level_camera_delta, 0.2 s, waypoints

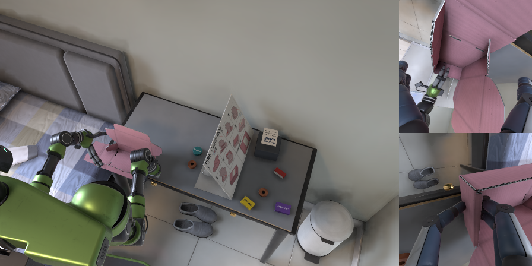R -238 1591 802, -26 93 27, -89 -34 32, 5, tips 0 -7 143, 12 15 145, -12 15 146. L -453 1531 903, 70 71 -9, 0 12 99, 126, tips 0 100 129, 12 -99 131, -12 -100 130. Base. Camera 1633, 1 84 55, 100 -1 0

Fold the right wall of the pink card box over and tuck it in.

R500500500500500500495t500508497i500491496m500488495 L494489484t500489508i500512507m500511508 B500500500
